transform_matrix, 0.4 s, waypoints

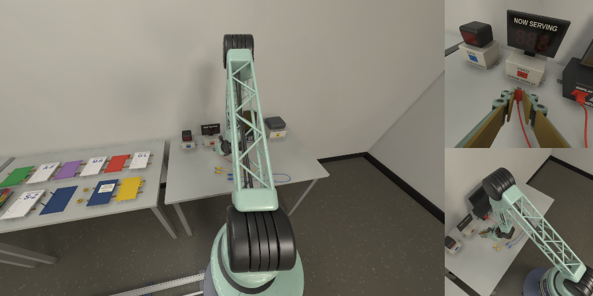R 578 -536 77, 65 -34 -68, -47 -88 -1, 20. Base. Camera 28 143 911, 42 -59 -69, -81 -59 0
matrix: 0.596 -0.475 0.648 0.578 -0.333 -0.880 -0.339 -0.536 0.731 -0.014 -0.682 0.077; gripper: 0.020
base: 0.000 0.000 0.000

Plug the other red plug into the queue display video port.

matrix: 0.547 -0.598 0.586 0.604 -0.409 -0.801 -0.437 -0.536 0.731 -0.001 -0.683 0.064; gripper: 0.012
